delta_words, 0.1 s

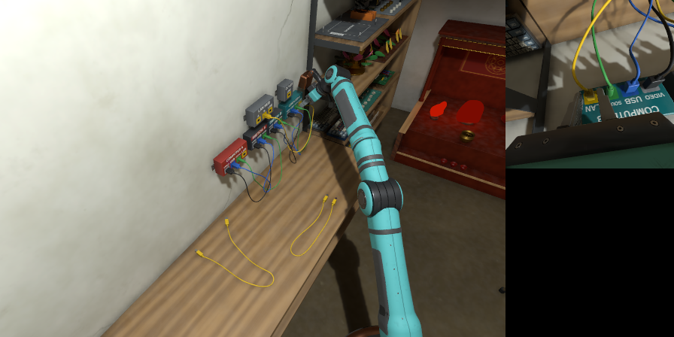R 201 773 1268, -53 76 39, -59 0 -81, 27. Camera 1037, -4 68 73, 100 6 0

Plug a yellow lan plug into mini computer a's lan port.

R right 6 up 8 near 5
